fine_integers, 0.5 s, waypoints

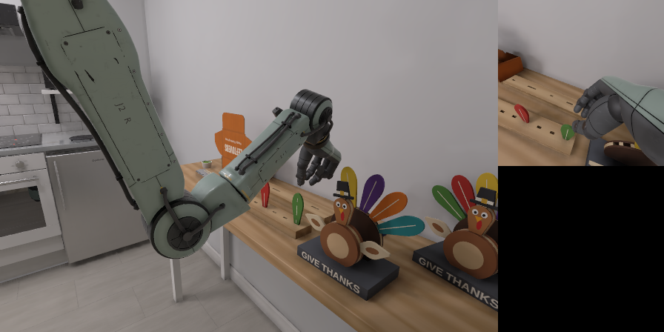R 613 -41 176, 7 38 -92, 98 -20 0, 16, tips 19 39 149, 31 73 150, 8 74 150, -13 48 80. Base. Camera -39 -408 429, 71 64 -28, 67 -74 0
61339,-4131,17578,-22151,-18069,-4375,1565,1935,3876,14856,3085,7326,14970,784,7376,14991,-1336,4843,7990,0,0,0

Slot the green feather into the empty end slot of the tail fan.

60924,-2684,11745,-21869,-17902,-4817,1534,1939,3911,14858,3083,7331,14969,781,7347,14987,-1337,4833,7930,-2,0,-3
